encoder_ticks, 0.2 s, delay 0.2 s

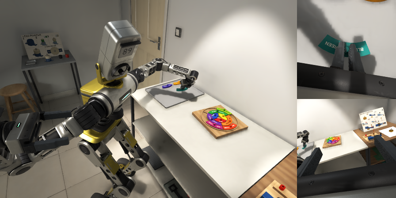R joints 128 130 -60 113 -25 85 -27, 162 -398 451, 73 68 -7, 68 -73 3, 110. L joints 35 87 -43 83 -120 104 128, 277 650 80, -41 43 -81, 73 69 0, 10. Torso joints 319. Base. Camera 517 -623 786, -34 76 -55, 91 42 3
3502,3531,1366,3339,1764,3014,1740,110,2441,3035,1553,2994,686,3228,3500,10,319,0,0,2048

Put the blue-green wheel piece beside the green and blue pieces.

3502,3531,1365,3339,1764,3014,1740,110,2427,3094,1547,3161,651,3108,3342,0,319,0,0,2048
